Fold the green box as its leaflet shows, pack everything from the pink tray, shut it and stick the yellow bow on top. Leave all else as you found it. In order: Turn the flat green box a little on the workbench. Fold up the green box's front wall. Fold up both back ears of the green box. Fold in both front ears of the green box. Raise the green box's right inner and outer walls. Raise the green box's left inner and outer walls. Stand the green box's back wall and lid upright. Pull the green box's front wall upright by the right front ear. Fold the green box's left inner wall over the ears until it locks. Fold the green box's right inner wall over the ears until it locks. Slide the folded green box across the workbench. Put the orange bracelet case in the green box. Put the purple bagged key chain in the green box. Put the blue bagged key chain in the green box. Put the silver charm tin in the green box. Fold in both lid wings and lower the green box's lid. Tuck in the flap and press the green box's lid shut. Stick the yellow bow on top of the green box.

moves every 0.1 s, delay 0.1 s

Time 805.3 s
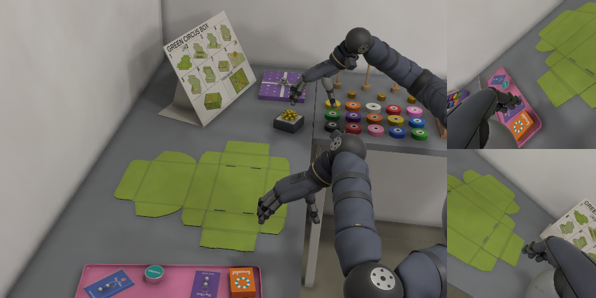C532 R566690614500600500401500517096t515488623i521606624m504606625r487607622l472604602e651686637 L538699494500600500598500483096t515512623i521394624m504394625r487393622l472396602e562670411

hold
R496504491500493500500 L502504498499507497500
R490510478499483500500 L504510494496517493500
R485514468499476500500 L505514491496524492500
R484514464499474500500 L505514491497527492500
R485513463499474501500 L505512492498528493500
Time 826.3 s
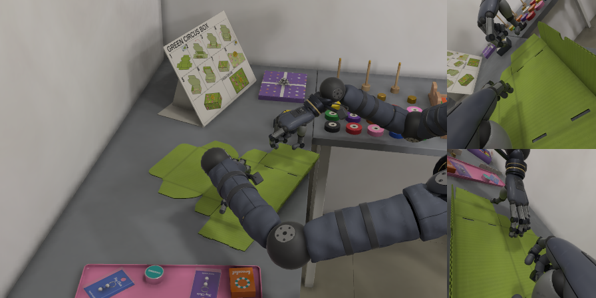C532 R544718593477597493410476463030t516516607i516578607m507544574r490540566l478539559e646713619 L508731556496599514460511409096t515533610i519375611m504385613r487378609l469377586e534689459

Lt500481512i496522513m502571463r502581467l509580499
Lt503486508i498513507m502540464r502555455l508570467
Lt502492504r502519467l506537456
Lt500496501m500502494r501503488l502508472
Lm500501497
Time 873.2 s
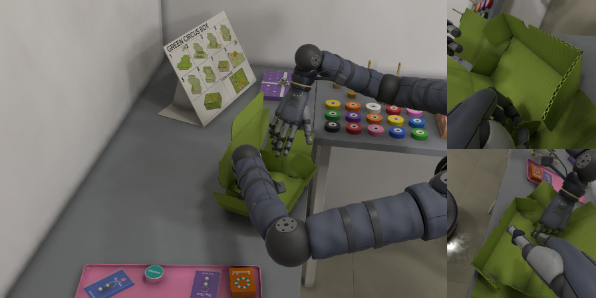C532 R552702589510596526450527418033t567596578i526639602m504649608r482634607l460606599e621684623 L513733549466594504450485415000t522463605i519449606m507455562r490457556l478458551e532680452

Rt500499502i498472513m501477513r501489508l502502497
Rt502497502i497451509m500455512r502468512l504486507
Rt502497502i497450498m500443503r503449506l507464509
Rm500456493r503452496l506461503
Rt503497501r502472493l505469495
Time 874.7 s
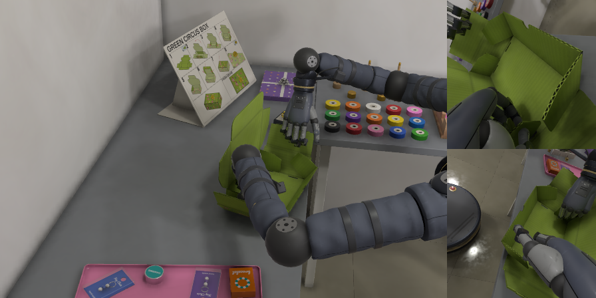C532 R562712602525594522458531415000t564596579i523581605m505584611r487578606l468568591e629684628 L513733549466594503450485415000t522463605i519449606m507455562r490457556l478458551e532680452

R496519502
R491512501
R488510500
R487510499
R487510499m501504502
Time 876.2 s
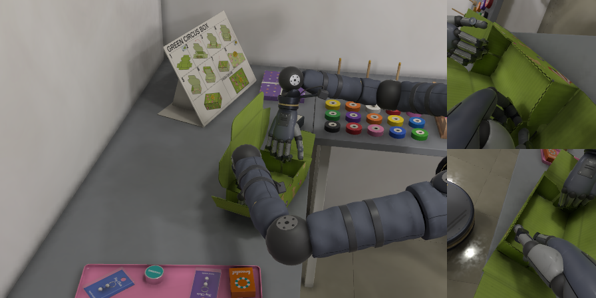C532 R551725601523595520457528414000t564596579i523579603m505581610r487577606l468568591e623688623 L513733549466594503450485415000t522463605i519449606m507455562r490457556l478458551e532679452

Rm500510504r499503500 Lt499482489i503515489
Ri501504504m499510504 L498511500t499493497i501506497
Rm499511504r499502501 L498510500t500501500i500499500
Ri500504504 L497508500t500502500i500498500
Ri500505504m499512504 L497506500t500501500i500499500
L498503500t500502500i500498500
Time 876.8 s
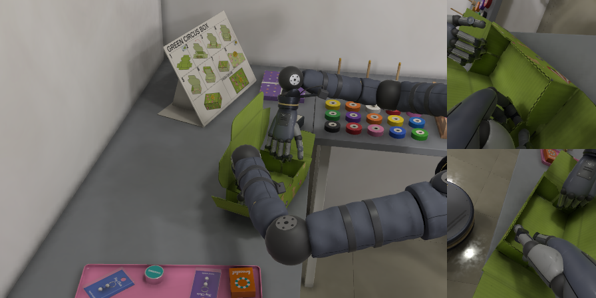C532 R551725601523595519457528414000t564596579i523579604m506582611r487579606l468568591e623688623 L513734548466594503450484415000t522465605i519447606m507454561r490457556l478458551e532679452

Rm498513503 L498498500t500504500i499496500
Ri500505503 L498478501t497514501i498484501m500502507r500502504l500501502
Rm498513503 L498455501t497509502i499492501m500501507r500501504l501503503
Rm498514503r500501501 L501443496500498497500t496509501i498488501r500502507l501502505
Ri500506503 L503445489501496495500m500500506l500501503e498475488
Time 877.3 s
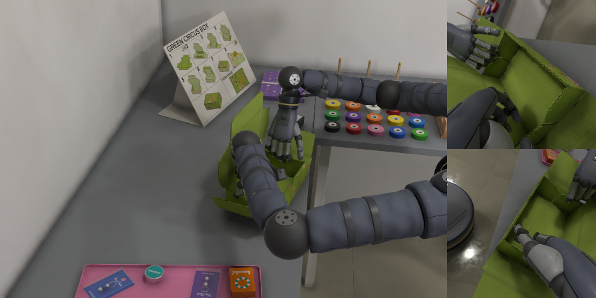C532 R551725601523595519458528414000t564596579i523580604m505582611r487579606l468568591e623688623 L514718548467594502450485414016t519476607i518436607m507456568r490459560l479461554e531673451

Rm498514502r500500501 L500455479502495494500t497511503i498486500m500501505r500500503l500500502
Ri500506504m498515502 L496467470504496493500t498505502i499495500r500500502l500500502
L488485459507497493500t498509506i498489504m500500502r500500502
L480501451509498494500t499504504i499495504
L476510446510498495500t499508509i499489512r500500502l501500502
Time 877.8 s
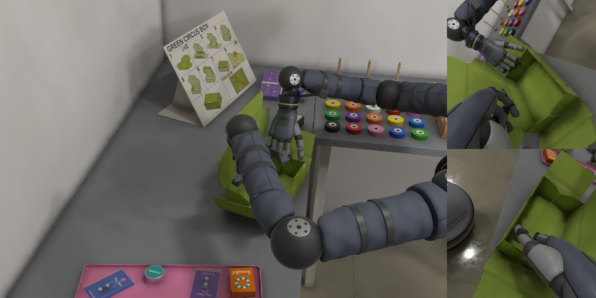C532 R551725601523595519458528414000t564596579i523580605m505583611r487579606l468568591e623688623 L512703532476597509455497411031t515486611i516423610m507457574r490459564l478461558e533668438

Rm499515502 L474511445511499495500t500507508e524506450
Ri501506504m499516502 L475511445511499495500t500510510i500488512r500501501
L476511448510499496500t501516507i500484506
Rm499516501 L484508468506499497500t501517503i501486503
Rr499500500 L493504489i500489499
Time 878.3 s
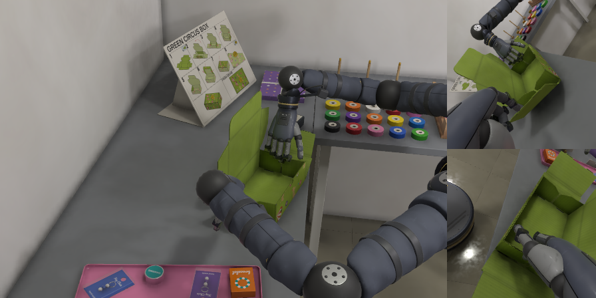C532 R551724601523595519458527414000t564596579i523582605m504587612r487578606l468568591e623688623 L501707504483595527458518411059t515503624i515402625m507456574r490460566l479461559e545672413

Ri500502502 L498502502500500500500t499506499
Ri500501502m500503501 Li500497499
Ri500499502m500501500
R502513502i501498501m501499500r499503502
Rm501497500
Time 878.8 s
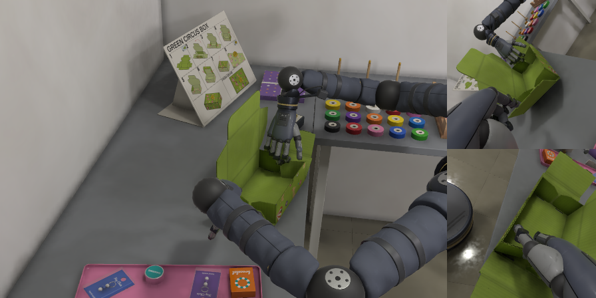C532 R550725600522596519457527414000t564596579i523584606m504595612r487576605l468568591e623688623 L500707503483594528458519411070t515512623i515397625m507456574r490460566l479461559e546672411

Ri501498501m501495500r499504502 L500501503
Ri501498501m501494501
Rm501492501r498505503
Ri501499501m501493500
Ri501500500m501494500
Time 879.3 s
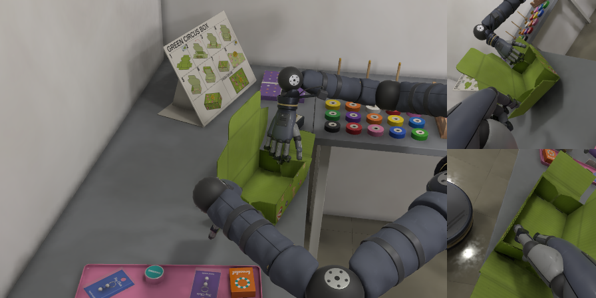C532 R550725600522596520457528414000t564596579i523579606m504586612r488577605l468568591e623688623 L500707504483594528458519411070t515512623i515398625m507456574r490460566l479461559e546672411

Rm501496500r497505503 L499501502
Ri501502501
Ri502503501m501499500r497506503 Lm500500502
Ri502504501 Li503496499m499499514
Ri502505501r497506503 Li506496499m498488534
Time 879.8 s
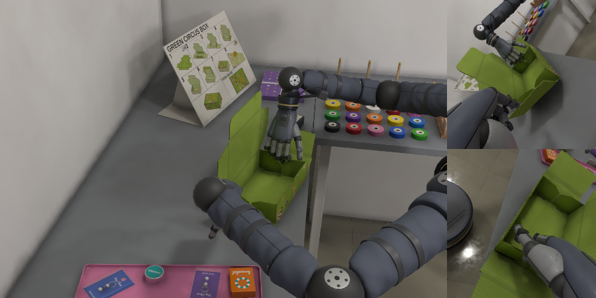C532 R551725600522595520457528414000t564596579i523578605m505582611r487577605l468568591e623688623 L501707504483594528458519411070t515512623i515398625m507456575r490460566l479461559e546672412

Rm501500501 Li507497500m499458547
Ri501505502m501501501r496505503 Li506498500m500445536
Ri501505502 Lm502450517
Lm502472503
Lm501488500
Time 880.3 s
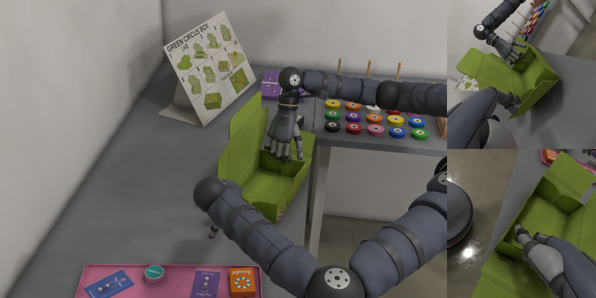C532 R551725600522596520458528414000t564596579i523580605m505584611r487578605l468568591e623688623 L501707504483594528458519411096t515512623i524395625m506398626r490460566l479461559e546672412

Ri502504502r497505503
hold
Rr497505504
hold
Ri502502502
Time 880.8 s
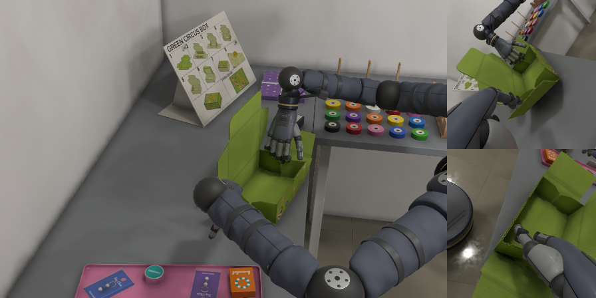C532 R551725600522596520458527414000t564596579i523582605m506584611r487578606l468568591e623688623 L501707504483594528458519411096t515512623i524396625m507394625r490460566l479461559e546672412

Rm499500500
Ri502501502r497506503
Lt500498501i500501501m500503500
Ri501500502r497506502 L499512502502501499500
L500526504504502497500t500495502i500502501m500501500
L502532509505502497500t500497501i500502501m500501500
L504528515505501499500t500488503i500508502m500506501r500499498l500500499
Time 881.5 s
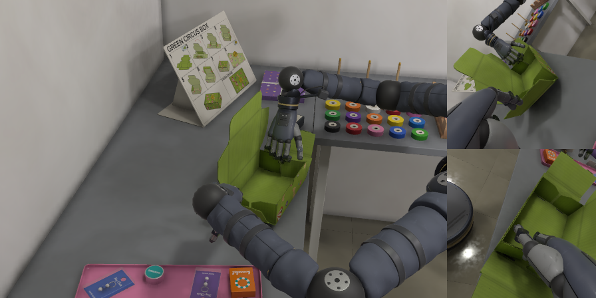C532 R551725600522596520458527414000t564596579i523581605m505584611r487579606l468568591e623688623 L501714505486594532457523413096t515508624i524397625m507396625r490460566l479461559e546676412

Ri502501502 L507516519504501500500t500497500i500505500m500504500r500499500l500500501
Rr497504502 L509505523504501499500t500497500i500501500m500504500e496504507
Rm500501499 L510496525504501499500m500503499r500500501l500500501e495500507
L510492526504501499500t500499499i500496498m500504500
L510491526504502499500t500498500i500502498m500504500
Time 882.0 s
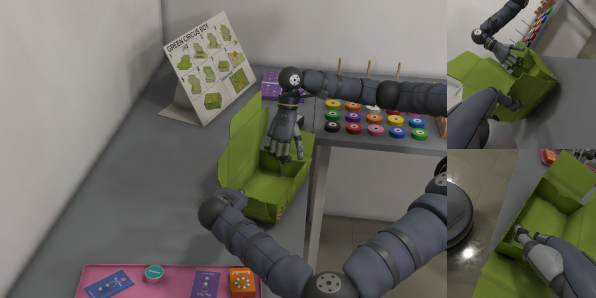C532 R551725600522596520458527414000t564596579i523580605m505584611r487579606l468568591e623688623 L506718516487591540456531416084t515503625i523405627m506403625r490459566l478461560e545678416

L510492526505502498500t500497500m500505500
L511494527506502497500t500496500i500491498m500505500
Rm500500501r497503502 L511498528508502496500m500505500
L511502529508503496500t500497500m500505500
L511504529507503496500t500497500m500505500
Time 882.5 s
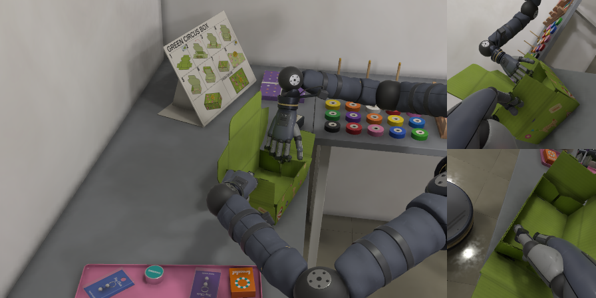C532 R551725600522596520458527414000t564596579i523580605m505585611r487579606l468568591e623688623 L513714530493586551454542422079t515498625i523398626m506410626r490459566l478461560e542683422

R502511503 L511506528506502497500t500497500m500505500
R502508503 L511509527505501498500m500504500e496510515
R502505503m500499500r498503503 L510511524501500499500t500497500
R501503503 L509512521497499501500t500497500i501497499m500502500
R501503502i501502501 L509513517493498503500
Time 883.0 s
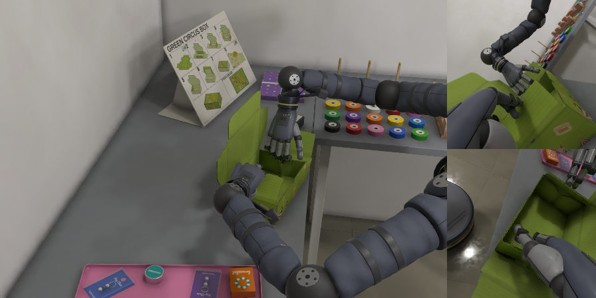C532 R551724601523595520458529414000t564596579i524580606m505584611r486579607l468568591e623688623 L519718543498582557454549426072t515494625i523399626m506416626r490459566l478461560e540688430

R500502501 L508513514490497504500t500497500m500502500
Ri500502500r499503501 L506513510486496505500
Ri500501500m500501500 L504514507482494506500t500497500
Ri500501499r500502500 L503510504486495504500t500497500
Ri500500499 L500505501494498502500
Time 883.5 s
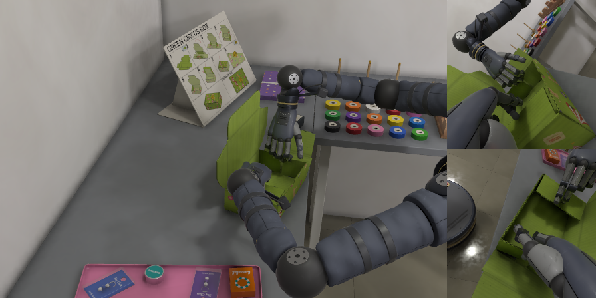C532 R551724601524595521458530414000t564596579i524582606m505584611r486580607l468568591e622687623 L522725548487593536456527414067t515491625i524399626m506419625r490459566l478461560e535680436

R500503500i499500499r500501500 Lt501490499i500504501m500506499r500500499l501500499
Rr500501500 Lt502472496i499513503m500515497r500500497l501500497
Ri499499500 Lt504457488i499522503m499523493
Rr500501500 L501501501r500500497l501500497
L501503501496499501500t502472489i499514499m500519494r500500497l501500497
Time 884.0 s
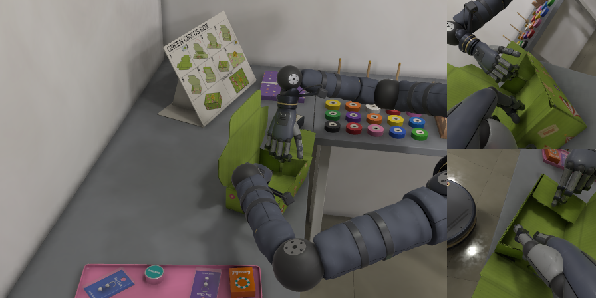C532 R551724601525594522458530414000t564596579i523581605m505584611r486579606l468568591e622687623 L522725548486593533457524413031t517468622i523416629m506430623r490459563l479461557e535680436

Rr501500500 L501507501491497502500t500483493i499511496m500521494e495488509
L500508501489497503500t500488496m500520494r500500497l500500498e494485511
Rr501499499 L500508500489497503500t500484495i500511495m499518496l500500498
L499511498489497503500t500492498i500501501m500507499r500500499l500500499
L498513498490497502500t500499498i500493503m500498499r500500502l500500501
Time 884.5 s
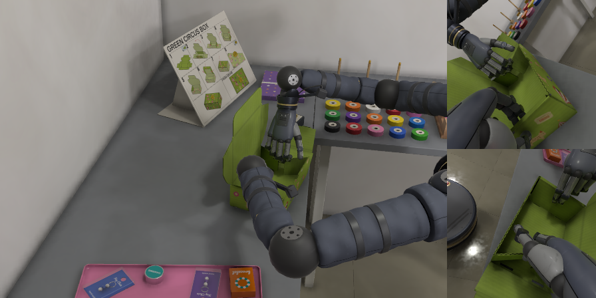C532 R552724601525594522458531414000t564596579i523580605m505584611r487579606l468568591e622687622 L522727548481596519460510409012t517461621i522433624m506435623r490460560l479461554e532674441

L498516497490497502500t501501498i500490503m500497499r500500502
L498515497490498502500t501498498i500496501m500502498
L496510496492497502500t501498499i500499500m500504499
L494507495493496501500t499508504i501513497m500499501r500500504l500500504
L494507494495497500500t500495500i501519495m500505500r500500503l500500503
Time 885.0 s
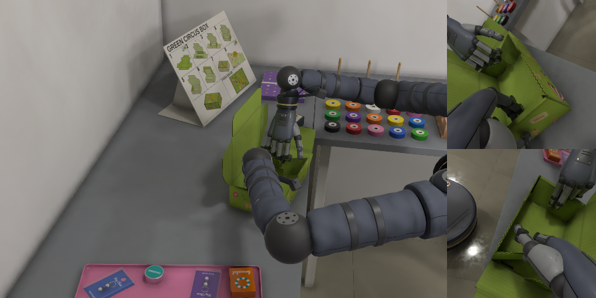C532 R551724601525594522458531414000t564596579i523580605m505584611r487579605l468568591e622687622 L522731547477597504464495407021t517463620i522425627m506428623r490460561l479461555e531672446

L496505495t502478492i499525493m499513497r500499500l500499500
Lt505460479i498523492m499518494r500500497l501499497
L499502498499500500500t505463480i497521493m499514495r500500497
Lt505467483i498519494r500500497l501499498
Lt505467483m500511496r500499497l500500498
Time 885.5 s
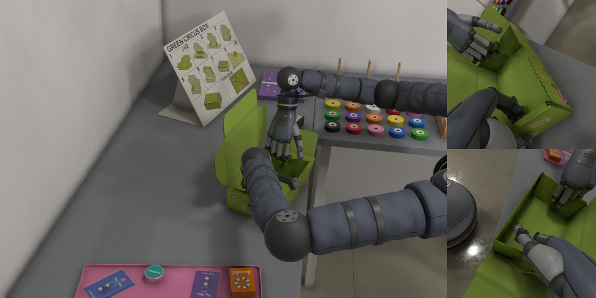C532 R551724601525594522459531414000t564596579i523580605m505584611r487579605l468568591e622687622 L520732545477597500466492406014t516464622i523436625m506435623r490459561l479460555e531671446

Lt505464479i498517494m500511495l500500498
Lt505462478i497519494m500513495r500499498l500500498
L500502498502500498500t505462477i497520493m499513495r499499498l500499498
L500501497505501497500
L499501496509501495500i498516494
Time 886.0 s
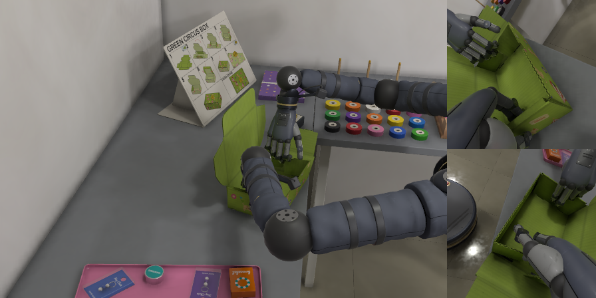C532 R551724601525594522458531414000t564596579i523580605m505584611r487579605l468568591e622687622 L520731545477597501465493407004t517460621i523442625m506440622r490456557l478459552e531672445

L498500495512502493500l500499499
L497500495513502492500
Ri501501500 L497499496513502492500t505464476
L498499497509501494500
Ri501501501
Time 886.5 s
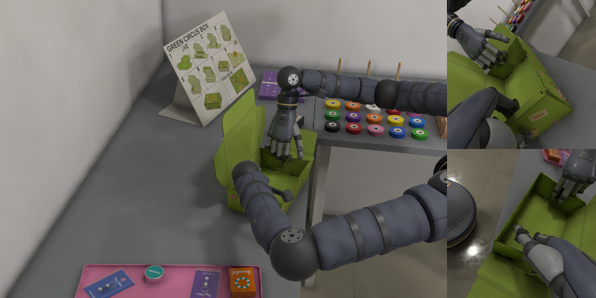C532 R551724601525594522458531414000t564596579i523580604m505584611r487579605l468568591e622687622 L520731544487597521460514409004t517459621i524442625m505440623r489455558l478458551e534678437

L499500500502499498500r500501499
hold
Ri500501501 Lt504464476
hold
L500500500506500495500
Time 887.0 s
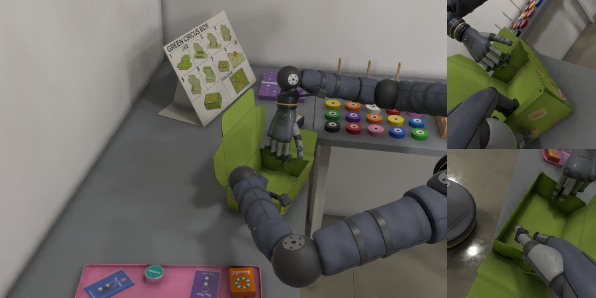C532 R551724601525594522458531414000t564596579i523580605m505584611r487579605l468568591e622687622 L520731544487597523460516410003t517459621i524442625m505440623r489455558l478458551e534678437

Ri500502501 L500499499513502492500
L499499498516503491500
L498498499517503490500e510523492
L499499499517503490500
L499499500516503491500t504469481i496514494m500511494r500501499
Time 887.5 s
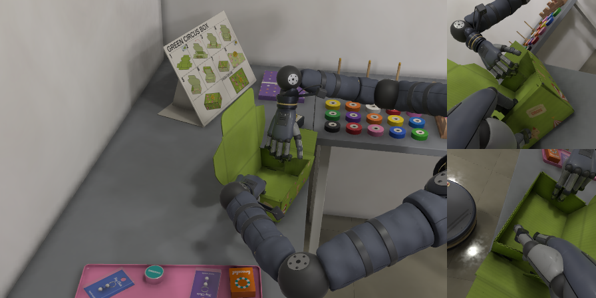C532 R551724601525594521458531414000t564596579i523581605m505584611r487579605l468568591e622687622 L520730544501589545459541418003t517457620i525440626m505437624r489455558l478458551e539689433

L500499500511502494500t503487494i498506498m500507497r500500501
Ri500499499l500501501 Lt502501500i501500500m500502499
Lt502503500i501499500m500500499r500499501
Rl500502501 Lt502503500i501498500m500499499
Lt501501500m500499499
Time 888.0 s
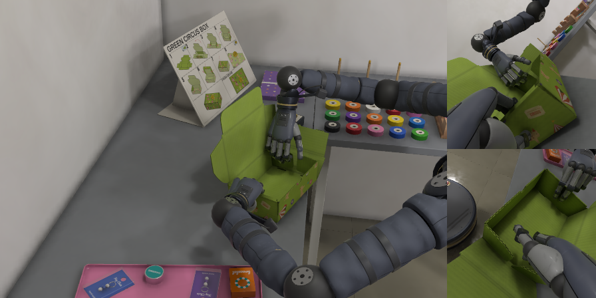C532 R551724601525594522459531414000t564596579i523581605m505584611r487579605l469568591e622687622 L520730544507584554460552425010t516461621i525438625m505435625r489455559l478458551e541693433

Rl499500500
Rl500499500 L501501501492499504500
L502501502482496509500t499505503i499501500m501499501r501505507l501503509
L502501503476494512500t499499501i498504499m501502500r501505505l501503507e483458508
L502502503474494513500t500492499i498507498m501505499r500503502l501501504
